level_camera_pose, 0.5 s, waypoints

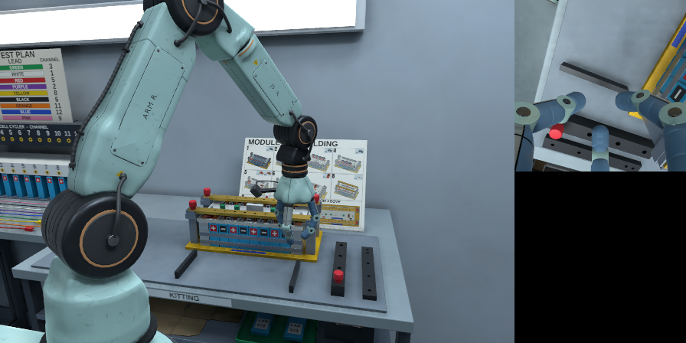R 75 400 815, -2 100 -1, 38 1 93, 34, tips 0 -25 147, 22 13 147, -22 13 146. Base. Camera 526, -1 28 96, 100 3 0
R519600454498600499538501593034t500500500i500500500m500500500 B500500500

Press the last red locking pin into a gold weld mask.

R541609439499600499538501593034i499500500m500499501
